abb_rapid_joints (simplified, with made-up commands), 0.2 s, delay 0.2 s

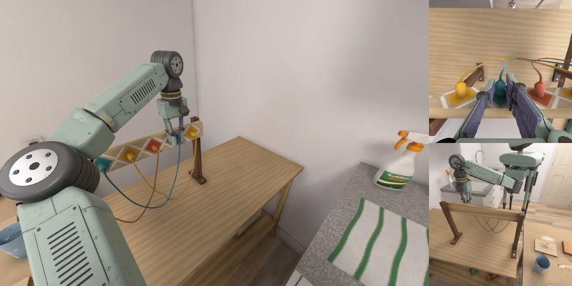R joints -28 112 72 74 73 112 111, 758 -120 1076, 2 1 -100, -28 96 0, 22. Torso joints 607. Base. Camera 238 -37 1360, 78 -35 -51, -41 -91 0
MoveAbsJ [-27.7,112.5,71.7,74.2,73.1,112.2,110.6], v10, fine, tool0;
g_MoveTo 21.6;
Set_torso [606.8];
Set_base [0.0,0.0,0.0];

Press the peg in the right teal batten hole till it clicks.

MoveAbsJ [-28.2,112.6,71.3,75.3,73.0,111.9,109.9], v30, fine, tool0;
g_MoveTo 33.6;
Set_base [0.3,0.1,0.0];
